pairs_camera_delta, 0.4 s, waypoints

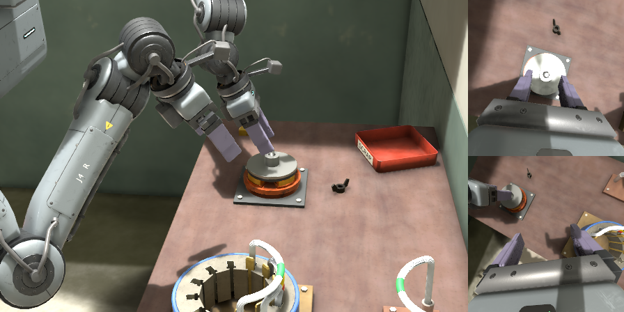R -30 -30 1042, 46 61 64, 48 43 -76, 94. L 66 -32 1303, 47 77 42, -6 50 -86, 53. Base. Camera 740, -3 -87 -50

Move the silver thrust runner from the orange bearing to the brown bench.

R: position x=+0 y=+0 z=+0 rotation rx=-0.1 ry=+0.0 rz=+0.0 | L: position x=+10 y=+28 z=+14 rotation rx=-0.1 ry=+1.4 rz=+0.1 | base forward=+0 left=+0 turn_left=+0.0
